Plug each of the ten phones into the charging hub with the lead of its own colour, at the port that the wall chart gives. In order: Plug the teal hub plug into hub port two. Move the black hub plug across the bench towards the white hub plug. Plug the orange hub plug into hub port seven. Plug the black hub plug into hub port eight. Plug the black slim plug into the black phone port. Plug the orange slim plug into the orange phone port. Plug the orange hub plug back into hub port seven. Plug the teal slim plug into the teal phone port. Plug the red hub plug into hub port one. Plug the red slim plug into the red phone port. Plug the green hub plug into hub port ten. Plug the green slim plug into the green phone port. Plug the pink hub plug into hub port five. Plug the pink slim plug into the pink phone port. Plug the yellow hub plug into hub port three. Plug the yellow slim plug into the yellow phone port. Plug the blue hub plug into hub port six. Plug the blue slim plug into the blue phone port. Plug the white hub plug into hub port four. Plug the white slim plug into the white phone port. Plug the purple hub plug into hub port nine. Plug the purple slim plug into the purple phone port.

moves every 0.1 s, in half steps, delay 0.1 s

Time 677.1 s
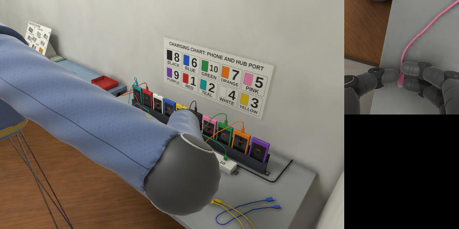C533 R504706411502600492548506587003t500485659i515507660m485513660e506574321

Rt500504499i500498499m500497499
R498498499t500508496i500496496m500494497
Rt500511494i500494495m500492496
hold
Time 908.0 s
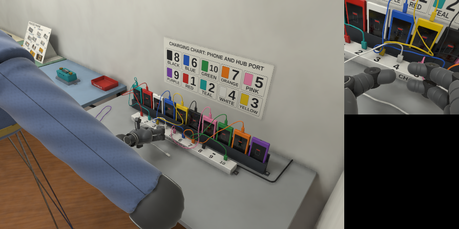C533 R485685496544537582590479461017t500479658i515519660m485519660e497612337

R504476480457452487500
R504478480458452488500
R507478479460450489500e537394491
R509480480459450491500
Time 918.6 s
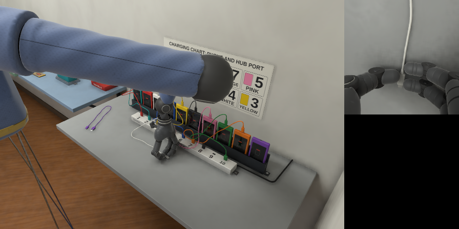C533 R496706473500600491567507574005t500486659i515513660m485514660e524568392

Ri500495500
Ri500495500m500501500
Ri500498499
Rt500504498i500498498m500497499
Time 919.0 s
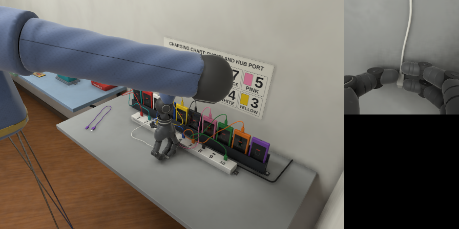C533 R496706473500600491567507574005t500483659i515508661m485513660e524568392

Rt500508497i500495497m500494498
Rt500510495i500493495m500492496
hold
Rt500509495i500492495
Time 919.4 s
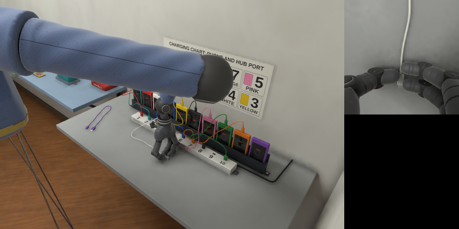C533 R496706473500600491567507574003t500485658i515508661m485513660e524568392

hold
hold
R497480501t500511494i500491494m500491495
R494458503501500498500i500490494
R488428514513500498500e507464467
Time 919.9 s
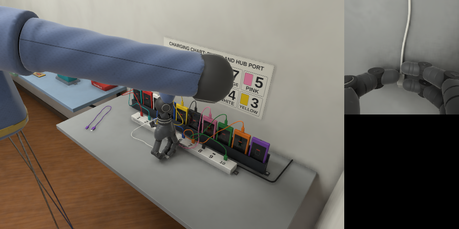C533 R496704473500600491567507574003t500485658i515508661m485513660e524567391

R480412523527498497500e506456435
R476416535545494493500e499474390
R472434546558492486500e491500364
R473450553563494482500e481522366
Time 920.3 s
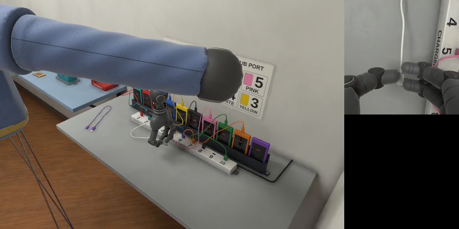C533 R492688480505599514565487575003t500485658i515508661m485513660e526560379

R476456560562498479500e476532379
R479462562557508484500
R482464561552518488500
R483468559549524491500
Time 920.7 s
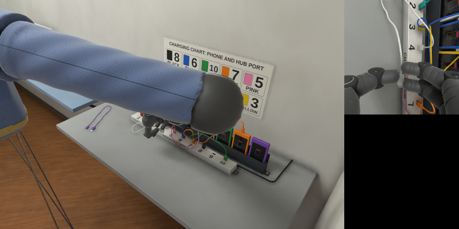C533 R488679493517584551563451561003t500485658i515508661m485513660e522565358

R483470555548528497500
R486472554546532503500e478564481
R486472554544534506500
R487474557545534509500
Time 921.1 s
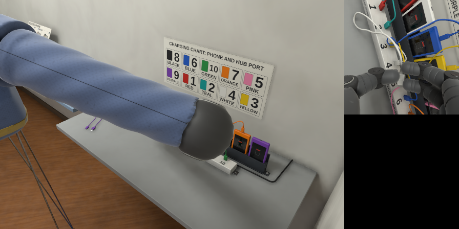C533 R486672505531566569572437528003t500485658i515508661m485513660e518577353

R488474559546536512500
R488474562549538516500
R487472568553540520500e461618570
R487468577559542526500e450626589
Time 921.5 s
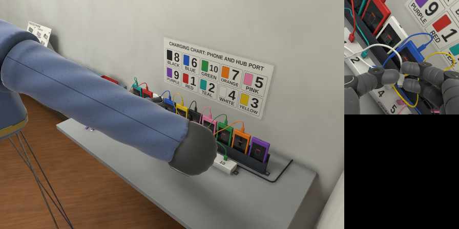C533 R484666518544547577581443489003t500485658i515508661m485513660e513595360

R486466586562542528500e438632603
R490466593566540530500e428630609
R494466597565538532500e425616614
R498472595553530527500e434588605
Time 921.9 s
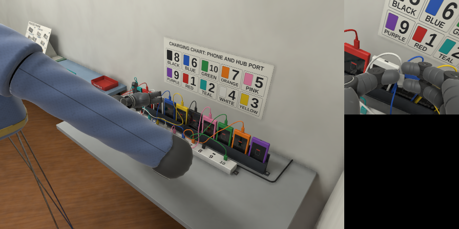C533 R483658536557525578582476448003t500485658i515508661m485513660e502619379

R501480585538522519500e450556589
R504492559520512509500e472528558
R504498534e490510531
R502502513502502501500
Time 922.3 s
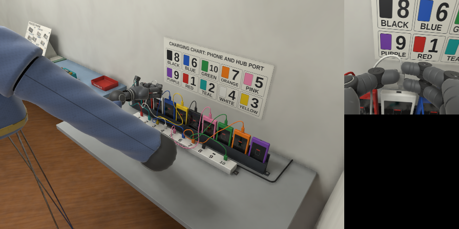C533 R485655551565515575576499435003t500485658i515508661m485513660e492632397

R500500504
hold
hold
hold
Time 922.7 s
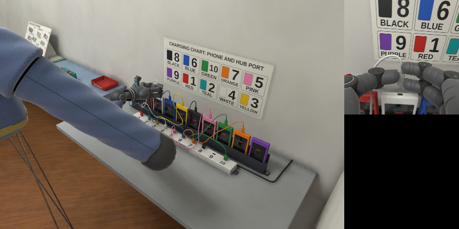C533 R485655552565515575575500434003t500485658i515508661m485513660e492632399

hold
R497502498501496498500
R496508495502494497500
R496512495502494497500
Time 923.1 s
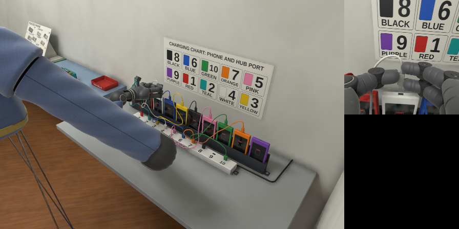C533 R485656552564514576576499436003t500485658i515508661m485513660e492632399

R497512498500496496500
R498510499
R496508500501498498500
R496506500
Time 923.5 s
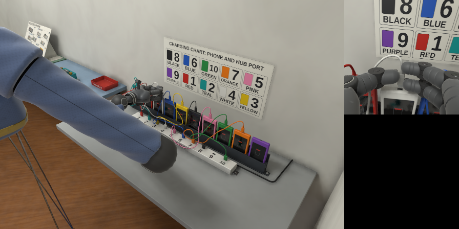C533 R485659552562513577578498437003t500485658i515508661m485513660e492632396

R498504499
hold
R497498501
hold
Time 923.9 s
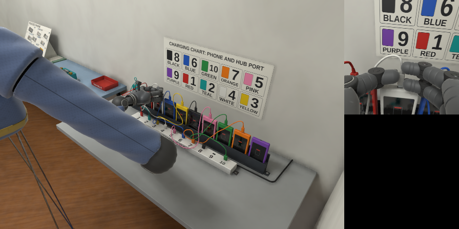C533 R485660552562512578578498438003t500485658i515508661m485513660e492632396

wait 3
R497498501499500502500
R499500502
R499500502
R499502502e505494503
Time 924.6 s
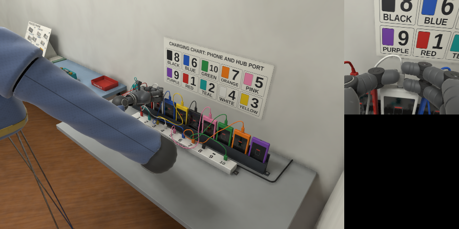C533 R485660552562513577578498438003t500485658i515508661m485513660e492632396

R499502502
R497498501
hold
hold
hold
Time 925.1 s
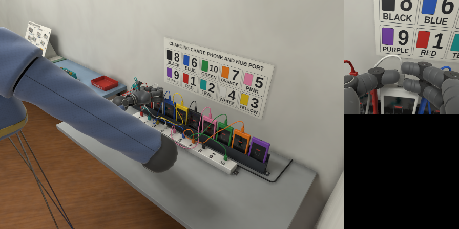C533 R485661552562513577578498438003t500485658i515508661m485513660e493631396

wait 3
R497500501t500512493i500489493m500489495
R497504501t500513493
R497508501
R497512501
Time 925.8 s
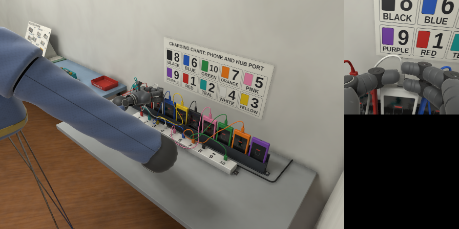C533 R485661552562513578578498438003t500485658i515508661m485513660e493631396

R497512501
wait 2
Rt500516490i500485490m500486492
R498510499t500520486i500481487m500481489
R498514499t500521486
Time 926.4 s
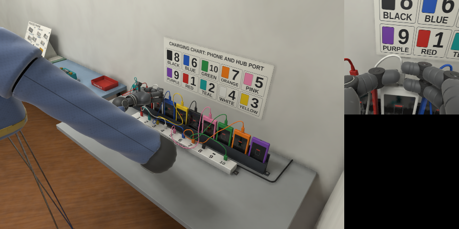C533 R485662552562513578578499438002t500486658i515508662m485513661e492632396

R497516498t500521485
R497516498i500480486m500480488
R499512497501500503500
R499514497
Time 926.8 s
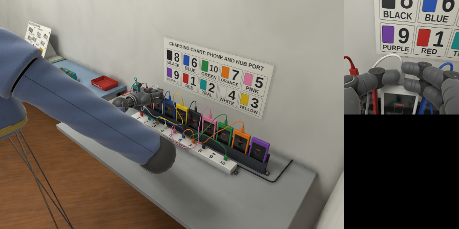C533 R485662552562513578578499438002t500486658i515508662m485513661e492632396

R497514501494500499500
R495514502485500494500
R495516502487500495500
hold
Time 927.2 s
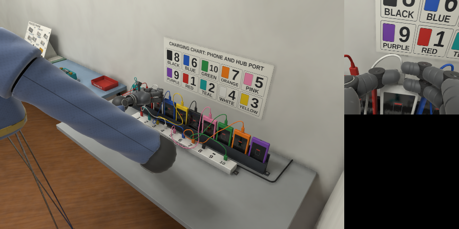C533 R485662552562516577578494438002t500486658i515508661m485513661e492632396

hold
R497506498t500521486i500481487m500481489
R497496498t500514490i500489491m500487492
Rt500502497i500502496m500498497
Rt500494500i500511498m500506499
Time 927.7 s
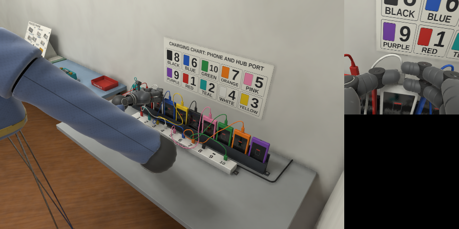C533 R485662552562517577578493438002t500486659i515508662m485513661e492632396

Rt500492501i500512499m500507500
R494494499t500492502i500510501
R496494500t500497501i500504501m500503501
hold
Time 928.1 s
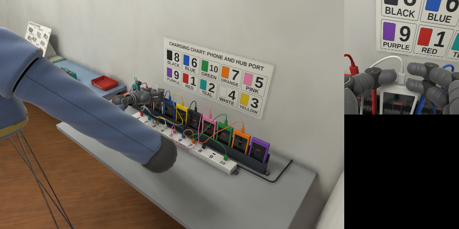C533 R485662552562517577578493438017t500479659i515519660m485519660e492632396

hold
hold
R485494485e501498494
R472490468e497504485
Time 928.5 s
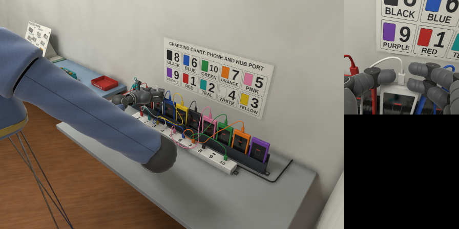C533 R485662552562517577578493438018t500479659i515520660m485520660e492632396

R448482441e489514471
R429476422497498498500e481524453
R421472412480488487500e472532411
R421472415463474472500e480516388
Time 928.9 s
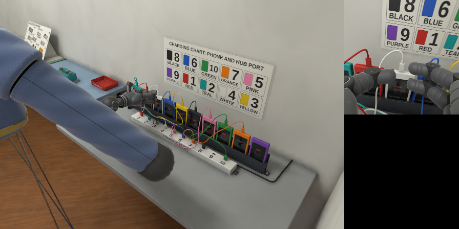C533 R474658539561519577579491440018t500479659i515520660m485520660e490635390

R430476429452460459500
R442480447446452449500
R452486462444446444500e580394442
R456488468448442441500e588374448
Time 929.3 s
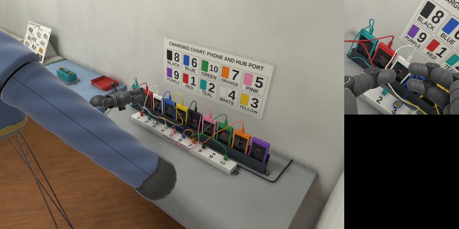C533 R460654525545531583582450474018t500479659i515520660m485520660e492631372

R457488469452438439500e587362450
R459490470457436437500e579360452
R461490471461432435500e570360461
R464492473465430435500e560364470
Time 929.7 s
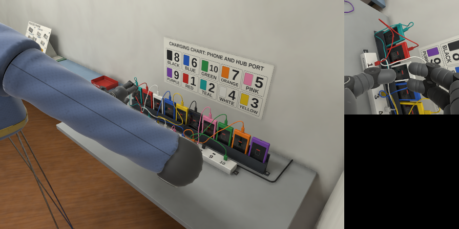C533 R452652520526543586551418526018t500479659i515520660m485520660e507609364

R468494475470430435500
R467496477472428434500
R468496480476426432500
R468498484481426432500e532412509
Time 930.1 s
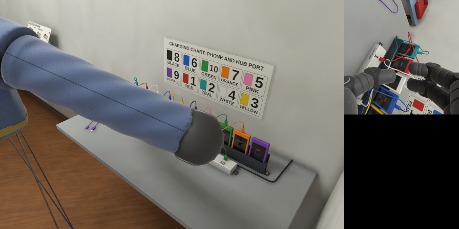C533 R444652515507553585489416553018t500479659i515520660m485520660e516588360

R468500487482424433500
R468502491486424435500
R469504494489422434500
R469508499491420433500e520442550
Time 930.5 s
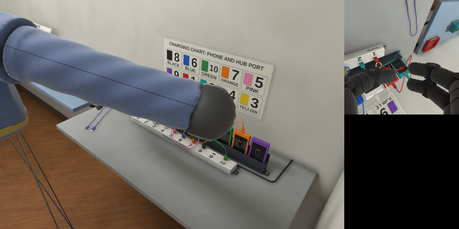C533 R438652512490561578428442537018t500479659i515520660m485520661e521574364

R469510503493420434500e520444564
R468512508494420437500e517446576
R469512510495418440500e516446582
R469512510498418442500e508448589
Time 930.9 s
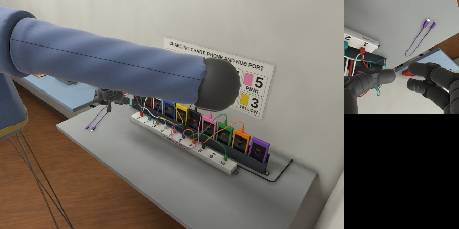C533 R431655512479571567402484487018t500479659i515520660m485520661e525564377

R469514510499416444500
R468516512498416446500
R467516514497414448500e499446614
R467516514498414451500e490442620
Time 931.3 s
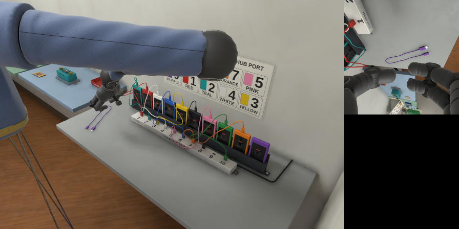C533 R425659514472580553429519433018t500479659i515520660m485520661e526555397

R467518514498412455500e483442621
R464518515496410459500e472446629
R462520515495410463500
R461522517494410465500e455452635
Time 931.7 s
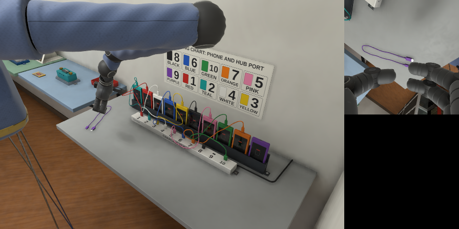C533 R418664516471590533492532406018t500479659i515520660m485520661e522544423

R461522517492408468500e445450641
R458524518491408472500e431452645
R455528519490408476500e431486629
R452534517489410478500
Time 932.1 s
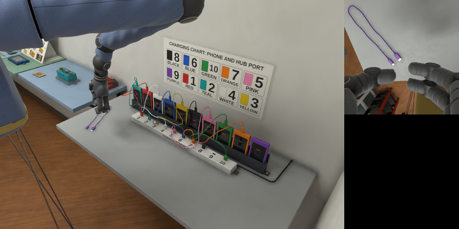C533 R410670519476596511558523422018t500479659i515520660m485520661e511534453

R448532519490414481500
R442542518489420483500
R448552515492438486500
R462562511494462490500
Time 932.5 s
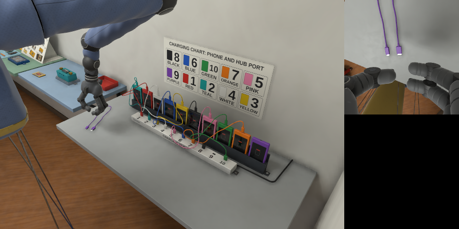C533 R400678523487599493594510468018t500479659i515520660m485520661e492533480

R477556503496482495500e501644494
R490538501e532654458
R502524497
R501508498503500499500
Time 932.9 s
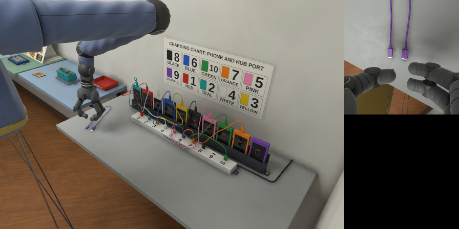C533 R396688524491599489598507480018t500479659i515520660m485520661e487552485

hold
hold
hold
hold
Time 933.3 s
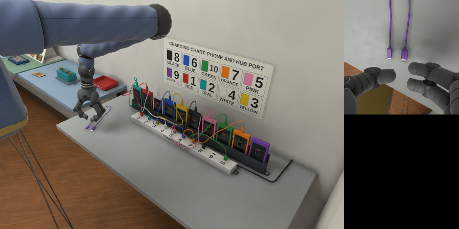C533 R396689524491599490598507480018t500479659i515520660m485520661e487556484

hold
R501500498
hold
hold
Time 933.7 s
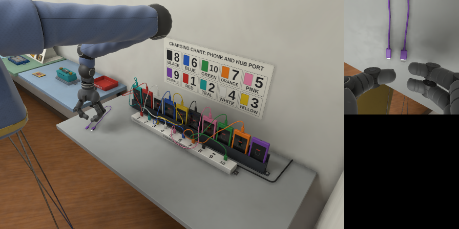C533 R397689523491599490598507480018t500479659i515520660m485520661e488556484

R497498501
hold
R499500502
R498508508
R499520513498502499500
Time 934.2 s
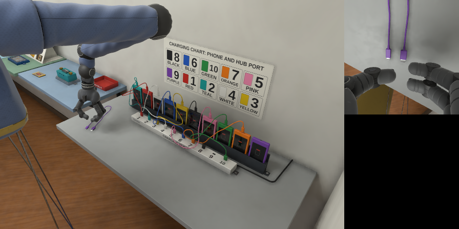C533 R397689524491599490598507480018t500479659i515520660m485520661e488556483

R500536521
R502546522
R502548517501502498500
R500540509
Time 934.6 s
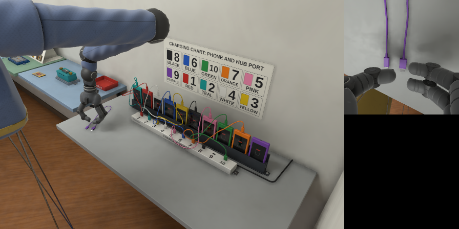C533 R397696527491599489598506479018t500479659i515520660m485520661e485561485

R498528503
R497514501
hold
R497500501
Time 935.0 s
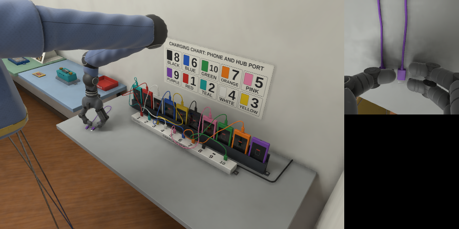C533 R398703529492599490598506479018t500479659i515520660m485520661e484565486

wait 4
R496498500
R494498499
hold
hold
